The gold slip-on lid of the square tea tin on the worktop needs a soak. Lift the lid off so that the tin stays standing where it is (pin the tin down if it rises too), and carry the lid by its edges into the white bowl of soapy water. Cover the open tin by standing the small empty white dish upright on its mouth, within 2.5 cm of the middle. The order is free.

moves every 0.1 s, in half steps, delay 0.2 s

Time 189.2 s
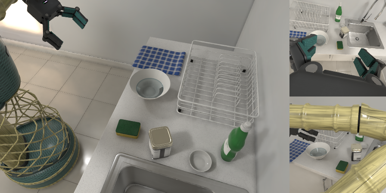C551 R442601397569564467453505412112e398570296

hold
R500500502
R502504504500500502500
R509510505498502504500
R515518508499502506500e502484514
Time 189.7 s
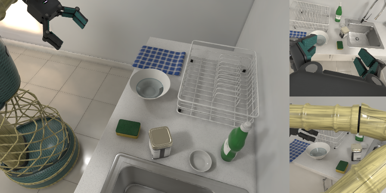C551 R442601397569564467453505412112e398570296

R519524512499504508500e502476518
R524530513497506510500e507474521
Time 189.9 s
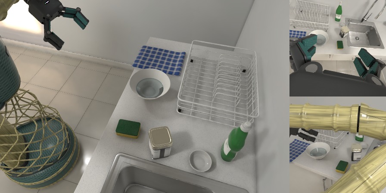C551 R443602397568565466452504412112e399570297

R530538515497506512500e507472529
R536546512498508514500e508468533
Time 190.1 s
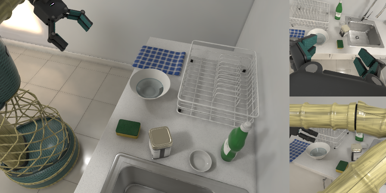C551 R446605398565567465451502413112e399567299

R537552510498510516500e510466537
R541558507498510516500e511464543
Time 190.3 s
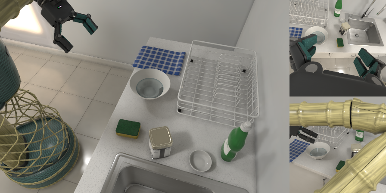C551 R449609400561570462449499414112e400564302

R545564503498512514500e512462549
R548568496498516514500e514460555
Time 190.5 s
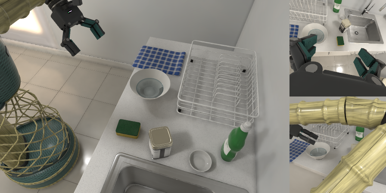C551 R453615401555573459445494416112e401560306

R549570490498518514500e515460561
R551570484497520512500e516462565
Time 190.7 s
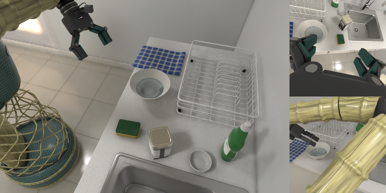C551 R458622401548575456442490419112e403555312

R553570474497522510500e516464569
R554568466495524507500e514464571
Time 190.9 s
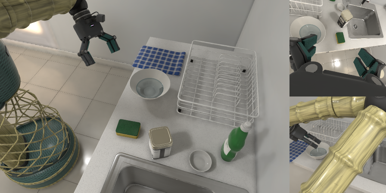C551 R464630400541577451437485424112e404551319

R555564457495524505500e515466575
R557556449494524501500e513468577
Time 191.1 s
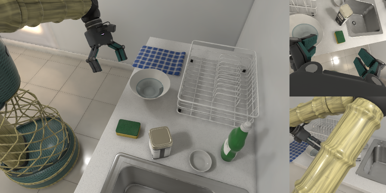C551 R470638397533578447431481430112e406546327

R556548443494524497500e511470577
R555540439495524495500e511474577
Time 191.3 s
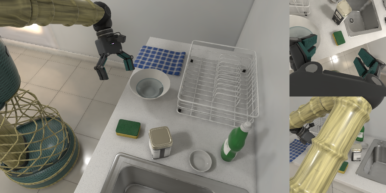C551 R477646393526577442425478438112e408543335

R555530435493522491500e511476579
R554518431493520489500e509480579
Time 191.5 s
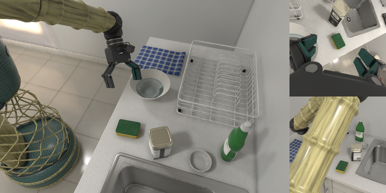C551 R483652386520576438419477446112e410540344

R554508431492520487500e507484576
R553498433492518485500e507488574
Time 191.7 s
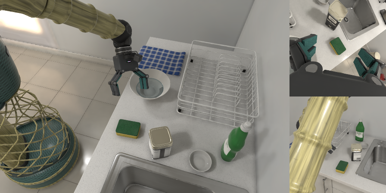C551 R489656379516574434414478454112e411537353

R549488440492514485500e506488572
R546482444492512483500e504490568
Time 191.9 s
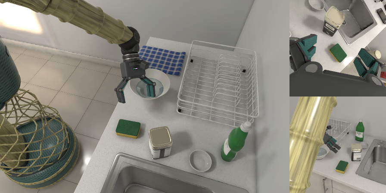C551 R496657371514571431410481462112e412536361

R544476449492510483500e503494562
R539474455492508485500e503498558
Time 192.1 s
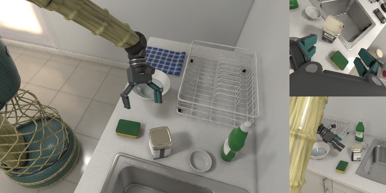C551 R502656364514568428407485468112e413535369

R534472462492506487500e502498550
R531472468492504487500e501498542
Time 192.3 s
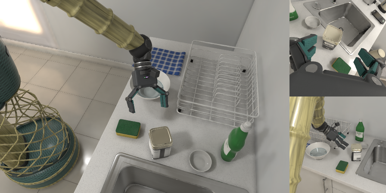C551 R507654358515565426404490472112e414534376

R525476475495504489500e502500536
R518480484497502492500e501500528
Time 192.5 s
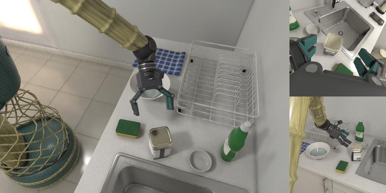C551 R511651354516563424403494475112e414534381

R511486489497500494500e498498520
R505492493498500496500
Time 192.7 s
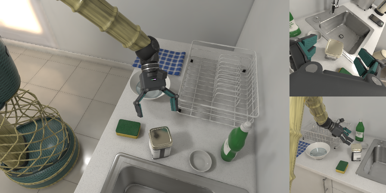C551 R514648351517560422403498477112e414534385

hold
R500498502
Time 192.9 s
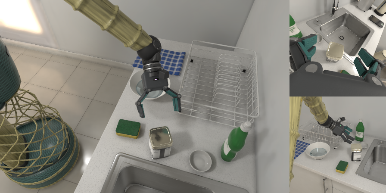C551 R515647349518559422403500477112e414534387

hold
hold
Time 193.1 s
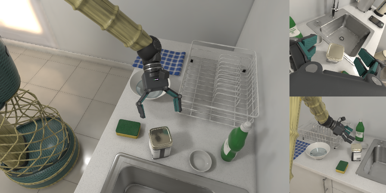C551 R516647349518559421403500477112e414534388

hold
R498502500500500500493
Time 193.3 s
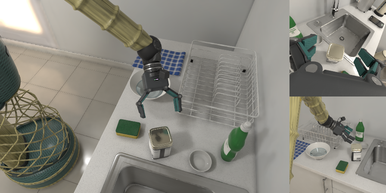C551 R516647349518559421403500477112e414534388

R498516500
R498534498498500500500
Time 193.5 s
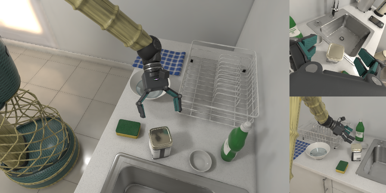C551 R516646349518559421403500477112e414534388

R500556498496502498500
R500572498
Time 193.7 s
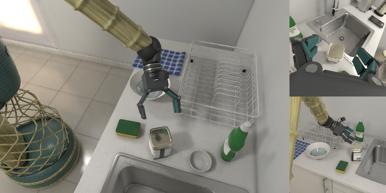C551 R515648349518559421403500477105e415534388

R498582498496500498500
R498584496496500498500
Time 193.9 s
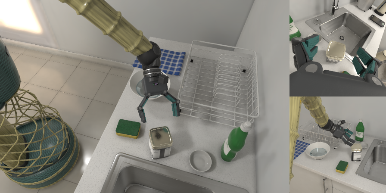C551 R515654349518558420402500478105e418538390

R498580496496500500500
R498570498498500500500
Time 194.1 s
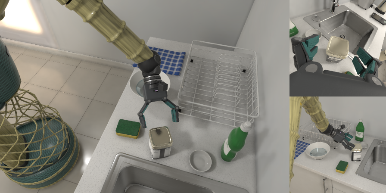C551 R515663348518556419402500478105e423542393

R498550500
R498530500
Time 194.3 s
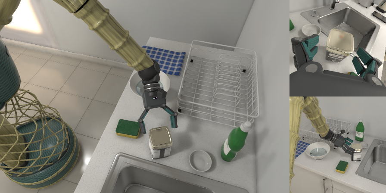C551 R515672348518555418402500478105e428548395

R498514500
hold
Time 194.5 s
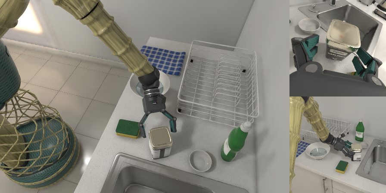C551 R515679348518555418402500479105e431552397

hold
R498498500500500500460
